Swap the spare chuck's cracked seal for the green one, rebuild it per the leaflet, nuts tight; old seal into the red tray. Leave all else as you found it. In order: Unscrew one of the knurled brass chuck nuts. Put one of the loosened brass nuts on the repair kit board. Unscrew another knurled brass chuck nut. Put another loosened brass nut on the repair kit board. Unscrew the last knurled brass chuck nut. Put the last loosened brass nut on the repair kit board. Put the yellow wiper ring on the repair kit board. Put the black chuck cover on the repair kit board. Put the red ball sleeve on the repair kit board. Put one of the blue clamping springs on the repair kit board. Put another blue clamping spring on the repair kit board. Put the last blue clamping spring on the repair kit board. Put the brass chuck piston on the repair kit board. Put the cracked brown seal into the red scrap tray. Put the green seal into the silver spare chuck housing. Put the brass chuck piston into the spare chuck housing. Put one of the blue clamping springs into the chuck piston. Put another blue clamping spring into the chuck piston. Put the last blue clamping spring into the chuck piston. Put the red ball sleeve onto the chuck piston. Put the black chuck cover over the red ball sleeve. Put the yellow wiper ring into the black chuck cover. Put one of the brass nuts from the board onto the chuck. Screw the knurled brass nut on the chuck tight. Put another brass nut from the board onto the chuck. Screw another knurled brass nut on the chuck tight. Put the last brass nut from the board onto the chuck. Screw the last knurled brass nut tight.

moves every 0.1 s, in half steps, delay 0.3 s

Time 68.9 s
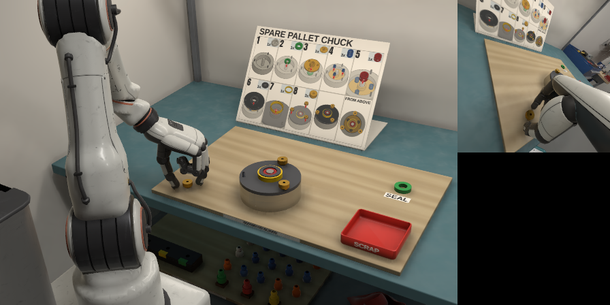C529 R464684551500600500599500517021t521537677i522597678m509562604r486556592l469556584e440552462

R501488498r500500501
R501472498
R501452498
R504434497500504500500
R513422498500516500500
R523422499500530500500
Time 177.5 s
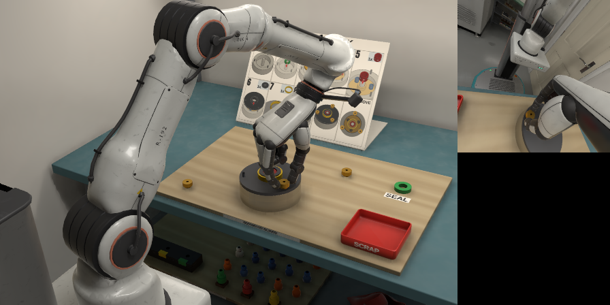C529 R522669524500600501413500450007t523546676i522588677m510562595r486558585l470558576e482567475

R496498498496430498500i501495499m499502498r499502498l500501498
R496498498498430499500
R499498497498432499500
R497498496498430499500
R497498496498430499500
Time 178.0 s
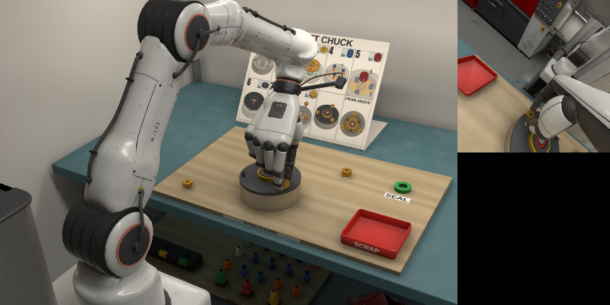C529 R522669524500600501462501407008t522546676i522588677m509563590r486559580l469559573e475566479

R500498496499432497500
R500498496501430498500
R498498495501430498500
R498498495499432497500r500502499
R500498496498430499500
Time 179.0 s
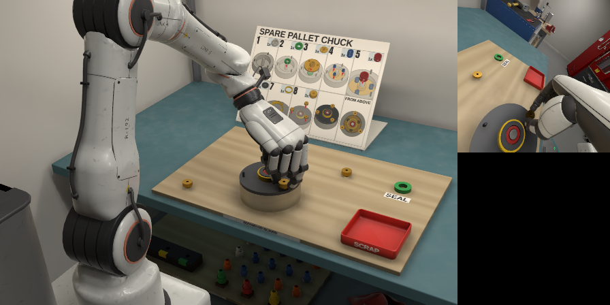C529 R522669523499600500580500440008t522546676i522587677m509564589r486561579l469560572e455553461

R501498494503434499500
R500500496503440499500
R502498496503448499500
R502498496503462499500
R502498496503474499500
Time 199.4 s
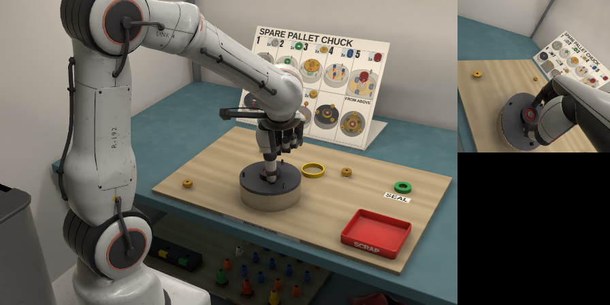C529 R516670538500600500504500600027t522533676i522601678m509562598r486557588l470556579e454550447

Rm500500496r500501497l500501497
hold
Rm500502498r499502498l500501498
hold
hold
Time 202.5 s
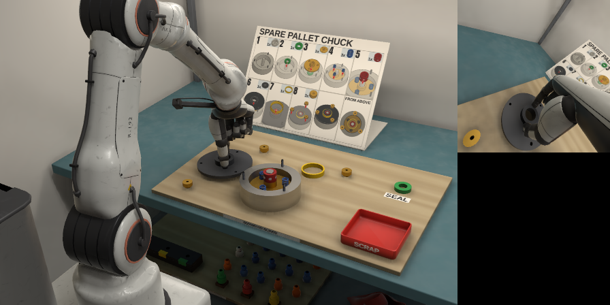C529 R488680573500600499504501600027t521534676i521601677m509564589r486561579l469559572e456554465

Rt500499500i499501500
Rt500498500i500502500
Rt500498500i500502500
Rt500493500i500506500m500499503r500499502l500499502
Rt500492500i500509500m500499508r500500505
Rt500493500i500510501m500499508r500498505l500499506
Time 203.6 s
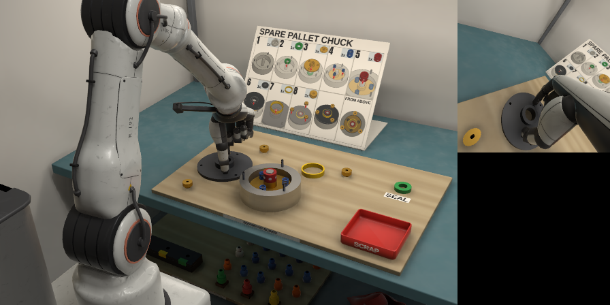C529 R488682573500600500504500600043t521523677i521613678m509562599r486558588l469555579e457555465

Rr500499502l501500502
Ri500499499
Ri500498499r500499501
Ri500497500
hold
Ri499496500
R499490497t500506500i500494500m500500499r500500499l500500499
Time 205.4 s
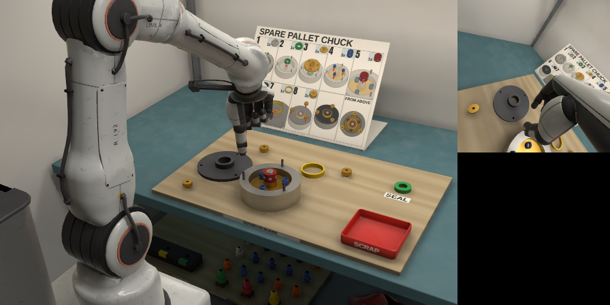C529 R502662556500600501505499600023t521536676i522599678m509561604r486557593l470556584e451550449

R538506448
R535510453
R523516467
R512518482
R505514491
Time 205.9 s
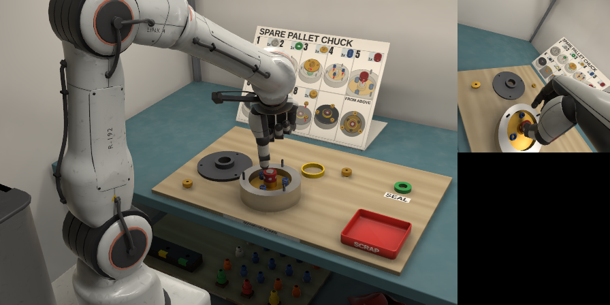C529 R513663541500600501504499600026t521533677i521600678m509561605r486557594l469556584e451550445

hold
hold
hold
R500502500
R500508500
R500514500
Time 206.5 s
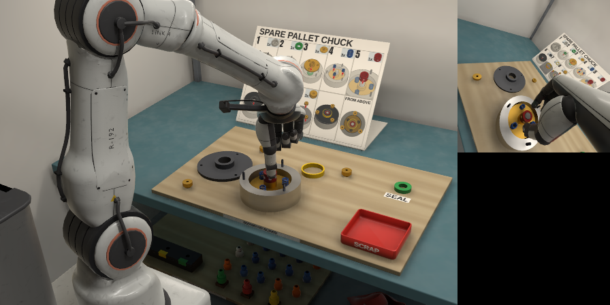C529 R516666537500600500504500600026t521533677i521600678m509561605r486557594l469556584e453550445

R501516498
R499516497
R498516499
R498512499
R501506498
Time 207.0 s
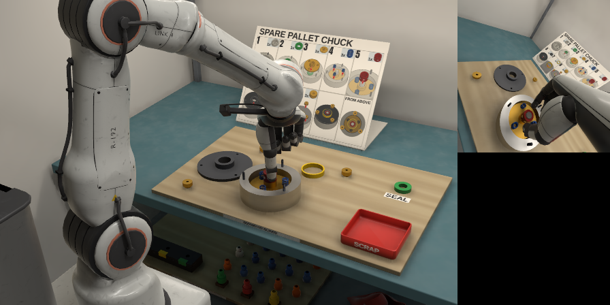C529 R516669538500600500504500600026t521533677i521600678m509561605r486557594l469556584e454550447

R501502498
hold
hold
Rt500503500i500495500
Rt500509500i500490500
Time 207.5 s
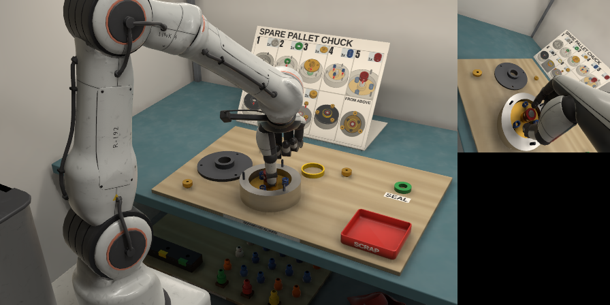C529 R516672538500600500504500600026t521533677i521600678m509561605r486557594l469556584e455550448

Rt500502500i500497499
Rt500506499i500494498m500500499r500501498l501500499
Rt500503500i500495500m500500501r499500500l501500500
Ri500497500
Rt500503500i500501500r500500501
Rt500502499i500498499m500501500
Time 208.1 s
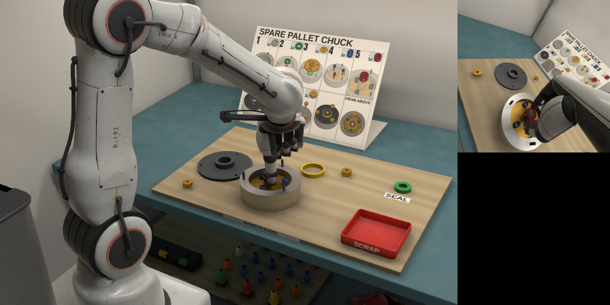C529 R516672538500600500504500600017t521539677i522593677m509562605r486557593l470556584e455550448

Rt500505499i500494499m500500497r500501497l500500498
Rt500508498i501490498m500499495r500500496l501500496
Rm500500495r500500496
Rt501509498i501491498m500500495r500500496l501501496
Rt501510498m500500495r500500496l501501496
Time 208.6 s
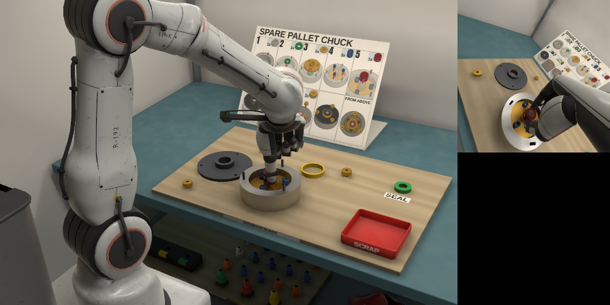C529 R516672538500600500504500600013t522542676i522590678m509562605r486557593l470556584e455550448

Rm500500496r500501496
Rm500500496r500501496l500501497
Rm500500496r499501496l500501497
hold
Rm500500496r499501497l500501497
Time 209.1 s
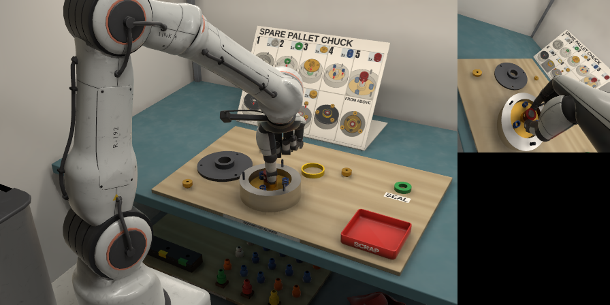C529 R516672538500600500504500600011t521543676i522589678m509562597r486557586l470557578e455550448

hold
Rm500501497r500502498l500501498
hold
R498498499m500502498r500502499
R498492499
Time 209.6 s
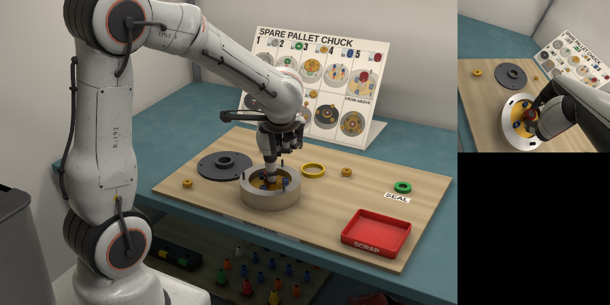C529 R516672538500600500504500600011t521543676i522589678m509562591r486558581l469559573e455550448

R498484499
R501478498
R501476498
R501476498
R500476500
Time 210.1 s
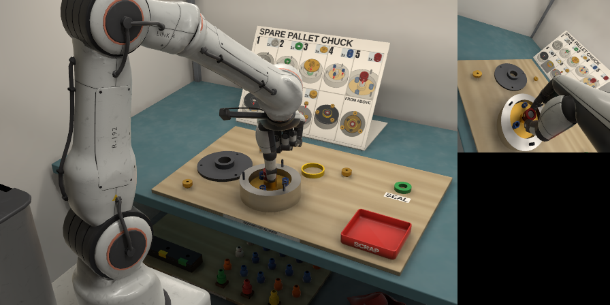C529 R516670538500600500504500600012t521543676i522589678m510564588r486560580l469559572e454550447

R500476504500498500500
R500476512500494500500
R503480527499488502500
R506486542499484502500
R509492550500480500500
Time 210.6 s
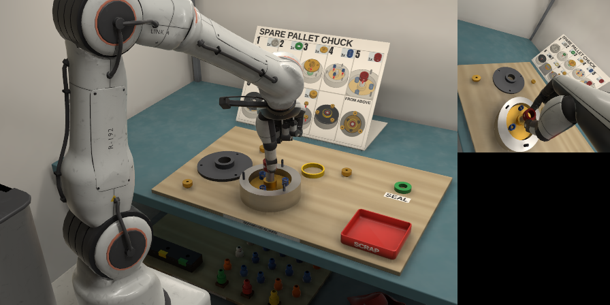C529 R516664538500600500503500600012t521543676i522589678m510564588r486560580l469559572e452550445

R509496550500478500500
R509498558502476501500
R512500566502474501500
R512502577502470501500
R513508585502466501500
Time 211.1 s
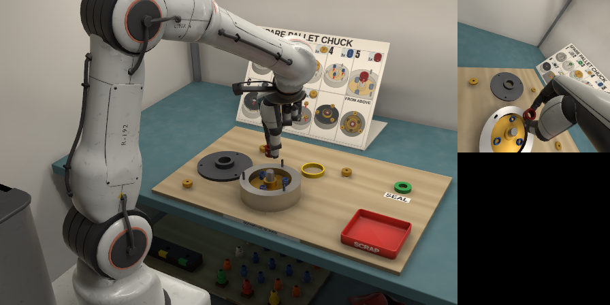C529 R518661551500600499485501599012t521543676i522589678m510564588r486560580l469559572e460552453

R512532577503468499500
R511558563503474499500
R505574537502486501500
R502574513504496500500
R501556498
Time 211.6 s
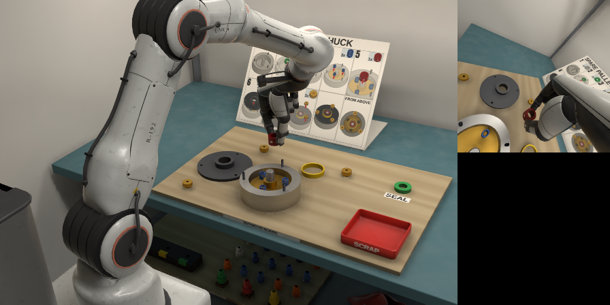C529 R521666572500600499458501591012t521543676i522589678m510564588r486560580l469559572e474562471

R500536496
R499520497
R501512498t502507498i501493498
Rt500502499i500498499
R499500497500500500500t500499500i500501500
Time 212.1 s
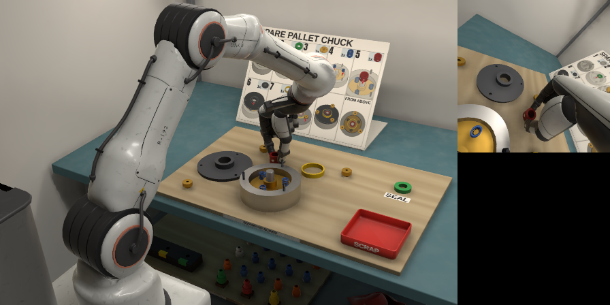C529 R522682575500600500454500589012t521543676i522589678m510564588r486560580l469559572e481569480

Rt500499500i500501500
R499498497t500498500i500502500
Rt500498500i500502500
Rt500495500i500506500m500499502r500499502l500499502
Rt500493500i500507500m500500503r500498506
Rm500498510r500498505l501497507
Rm499501510r500498510l501499504
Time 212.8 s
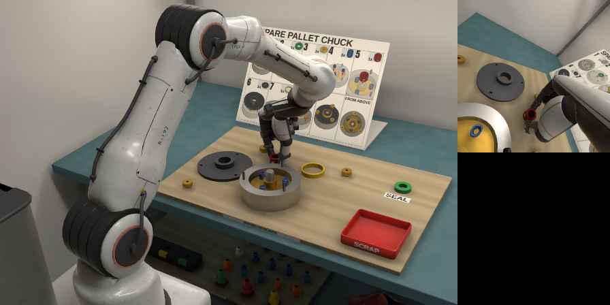C529 R522683575500600500454500589016t521540676i522592678m510564588r486560580l469559572e481570480

Rm499500509r500499507l502497505
Rm500500503r500499506l501498504
Rm500500503r500500503l501498504
Rm500500503
Rl500501502
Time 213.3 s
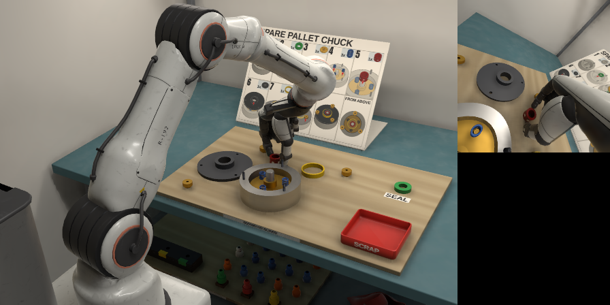C529 R522683575500600500454500589026t521534676i522599678m509563600r486557591l470556579e481570480

Rm500500502
Rm500499502l500501502
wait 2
R499488497
R499476497t500502500i499498500
R499456497t501508500i500492500
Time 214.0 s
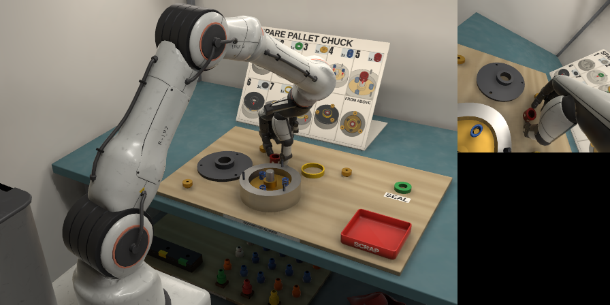C529 R522683575500600500454500589026t521533676i522600678m509562605r486557594l470555584e481570480

R498440495500498500500t500511500i500489500
R495426481500494500500t500502500i500497500
R492422461500486500500t500507499i500493498m500500497r500500497l500500497
R485442437500478500500t500502500i500497500m500500501r499500500l501500500
R480468420499472502500m500500501r500500501
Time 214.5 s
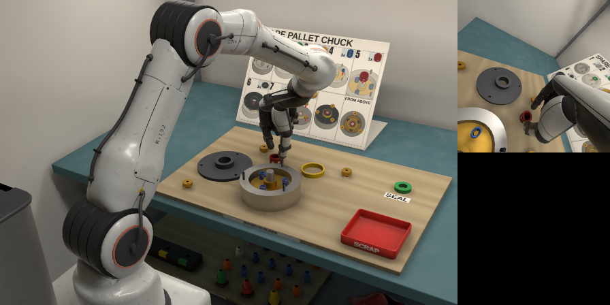C529 R522675575500600500453500588016t522540676i522593678m509562605r486557594l470555585e479567477

R479488410496470503500t500499500i500501500
R479496410496470503500t501507499i501493498m500500498r500500498l500500498
R477500417496472503500t500500501i500499500m499500500r499500500l499500500
R481500428496474503500t500505499i500495499m500500498r500500498l500500499
R485502437496478503500t500508498i501491498m500500496r500500496l501501497
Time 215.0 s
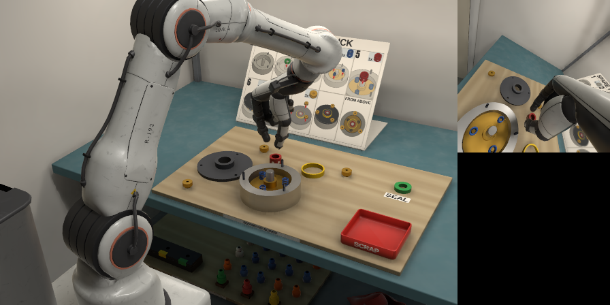C529 R518662558501600501437499577010t521544676i522588678m509562605r486557594l470555585e474560467

R485502444496480503500t500499500i500503501m500500501r500500501l501500501
R485506448496482503500i499506502
R488510452496484503500r500500503
R491526463497488501500
R493540476497492501500
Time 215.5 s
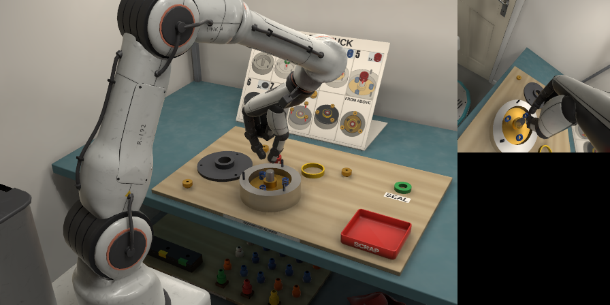C529 R513662540501600502421499561000t522552675i523580676m509562602r486557590l470556582e471557461

R495538488t500499500
R497526496
R498512499
hold
hold
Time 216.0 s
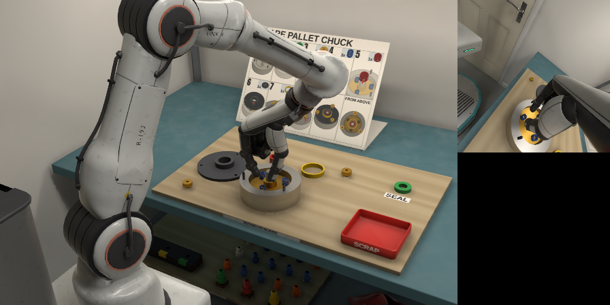C529 R511669531500600500416500554007t522546676i522587678m509562605r486557594l470555585e472557460

hold
R501500498
R502504496
R502508496
R502508496
R499508497
R498508499
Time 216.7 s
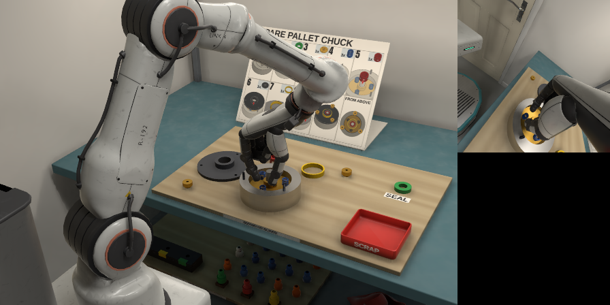C529 R512671531500600500416500554008t522545676i522587678m509562605r486557594l470555585e473557461

R498510499
R499510497
R499508497
R498508499
R498506499
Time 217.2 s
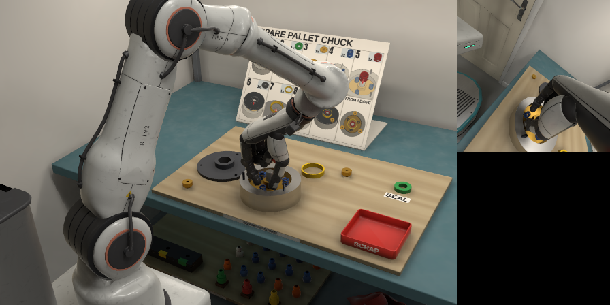C529 R512674531500600500416500554008t522545676i522587678m509562605r486557594l470555585e474558462

hold
hold
Rt500504500i501495500
hold
Rt500504500i501495500
Rt500503500i500499499
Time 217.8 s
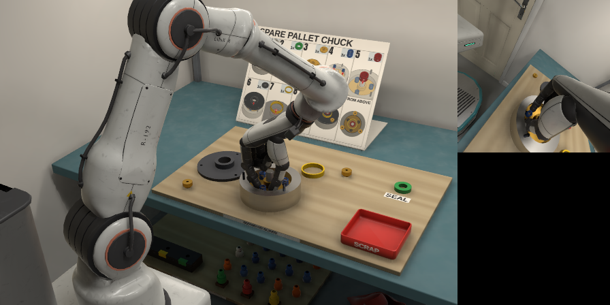C529 R512676531500600500416500554008t522545676i522587678m509562605r486557594l470555585e474558462

Rt500501500i500498499
Rt500502499i500495498m500500499r500500499l500500499
Ri500495499m500500496r500500496l501501497
Rm500499495l501500496
Ri500497500m500500495r500500496l501501496
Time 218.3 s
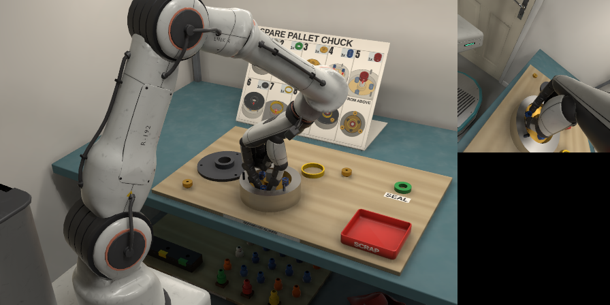C529 R512676531500600500416500554001t522550676i523583678m509562605r486557594l470555585e474558462

Rm500500496r500501497l500501497
Rm500501497r500501497
Rm500500498r500502498
hold
R501496498
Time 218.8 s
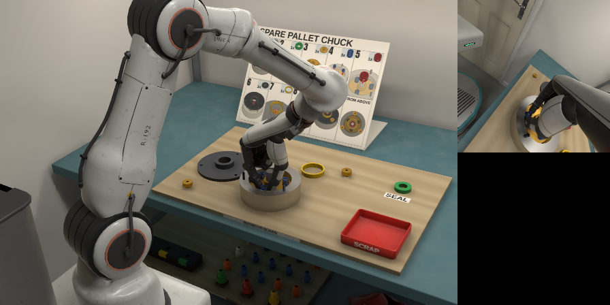C529 R512676531500600500416500554001t522549676i523581678m509562599r486557588l470556580e474558462

R501488498m500500499l500500499
R499480497r500500499
R499476497t500503500i501496499m500500498
R498476499l501500499
R498476499t500505499r499500499
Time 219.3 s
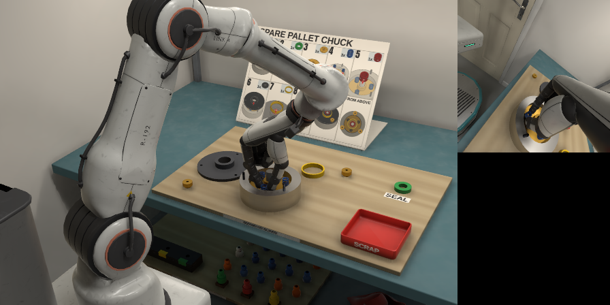C529 R512675531500600500416500554001t522549676i523581678m509562597r486559586l469557578e474558462

R498476499t500506499i500496499m500500499
R501474498i500495499l500501499
R501474498m500500499r500501499
R500476500i501494498m500500499
R490478501500504500500t500503499i501495498
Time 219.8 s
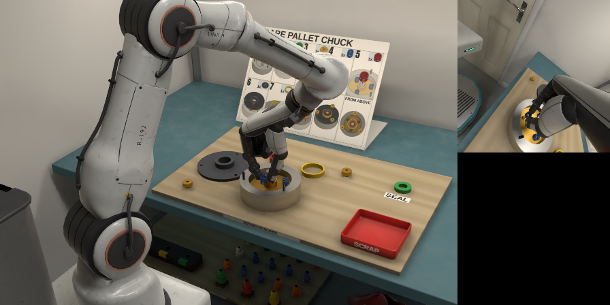C529 R512669531500600500416500554000t521550676i523581679m509562596r486558585l470557577e472557460

R476478507500510500500i501496499m500500501
R462480511500516500500r500500501l501499501
R456488514500520500500t501506498i501496498
R452494517500522500500t501505499i501495498l501500500
R449496518500522500500t500504499i500496499m500500499r500500499
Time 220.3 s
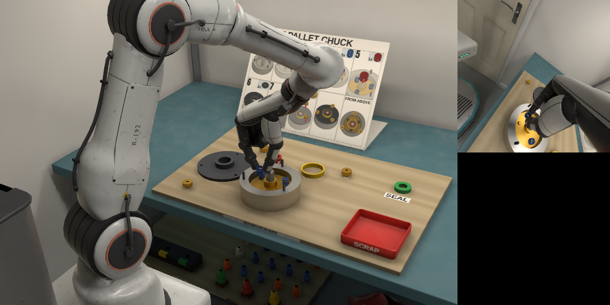C529 R509663532500600500418500558001t521549677i523580679m509562595r486559584l469558577e468555458

R438498521502528501500t501506498i501494498l500501499
R425500525503534499500t501507498i501493498m500500497r500501497l500501498
R421514527503536499500i501492498m500501497l500501497
R424540526503534499500t501507498m500501497r499501497
R444564519503526499500m500501497
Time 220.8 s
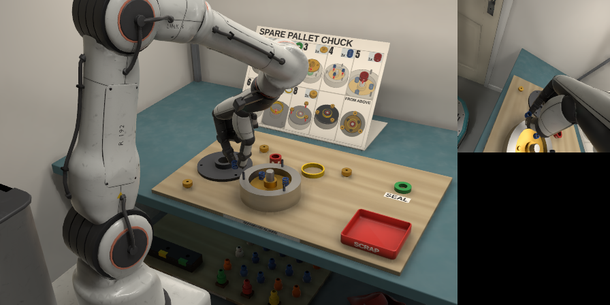C529 R494662538500600499434501576000t521550676i523580678m509563595r486559584l469558577e457551451

R470578509503514499500i501493498
R488574500t501506499i501494498m500500499
R498554499t501505499m500499500
R501530498i501495498m500499501
R499518497t501505499i500496499m500499502r500500501l501499501
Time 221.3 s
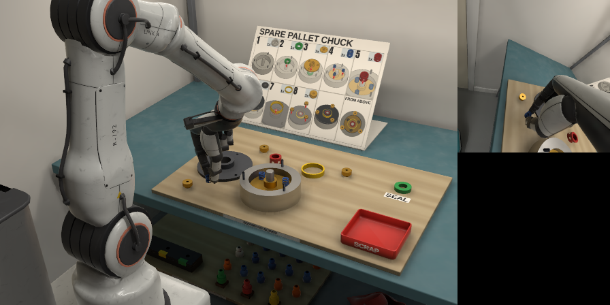C529 R479677543500600498453502588001t521550676i523580679m509564591r485560581l469559574e451550448

R501508498t500502499i500498499m500500501l501500501
R501502498t499500500i500499500m500501499r500500499l500501500
Rt500499500i501500500r500500499l500501499
Rt500498500i500501500
Ri500502500
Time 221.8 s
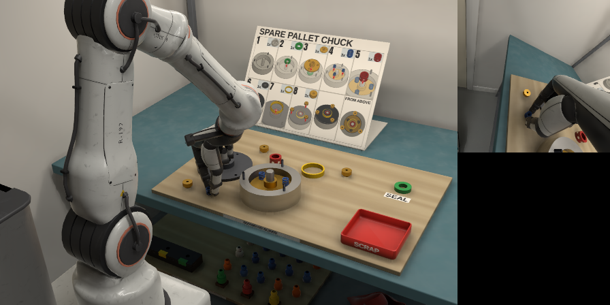C529 R479683543500600499453501588001t521549677i523580678m509563592r485560582l469558575e454551453

Rt500497500i499503500
Rt500492500i498510500m500498504r500498503l501498503
Rt500488500i498515500m500500506r500498506
Rt500491500m500498510r500499505l501496505
Rt501496500i500506500r500500503l501497505
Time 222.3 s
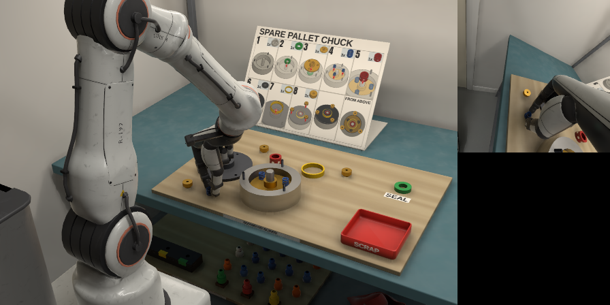C529 R479683543500600500453500588006t521546677i523583679m509564591r486560581l469559574e454551453

Rm499498505r500500503
Rm499500503r500500503
Rm499500503r500500503l501500502
Rm500501503r500500503l501500502
Rr500500503
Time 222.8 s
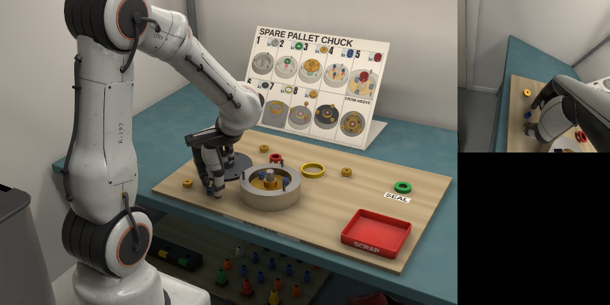C529 R479683543500600500453500588021t522536677i522597679m509561602r486558588l469554581e454551453

Rr500500503l500501502
Rr500499502
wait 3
R499490497
R499476497t500503500i500495499
R501456498t500505500i500493499
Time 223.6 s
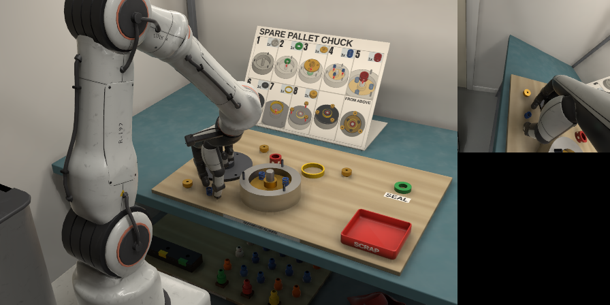C529 R479683543500600500453500588022t522536677i522597679m509562605r486557594l469555584e454551453

R504440500500502500500
R517428498500506500500t500505500i500496500
R535426494500510500500t500504500i500497500
R562442491499518502500t499500500i499500500
R582466488499524502500t500504499i500496499m500500499r500500499
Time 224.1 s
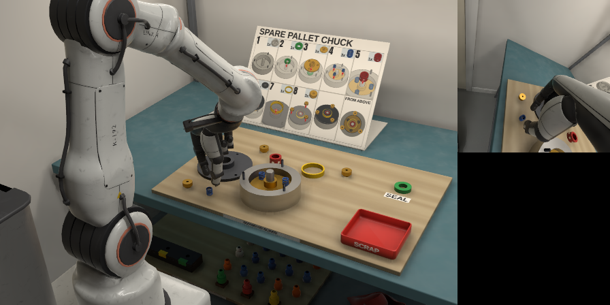C529 R480673543500600500454500589014t522541677i522591678m509562605r486557594l469555584e451550448

R592486487498526499500t500502500i500499500m500500501r500501500
R592496487498528499500t500505499i500496499m500500499r500500499
R585500487498526499500t500508498i501492498m500500496r500501496l501501497
R577500490499522497500t500499500i500501500m499500500r500500501l501500500
R564502492499520497500t500501500i500499500m500500501r500500501
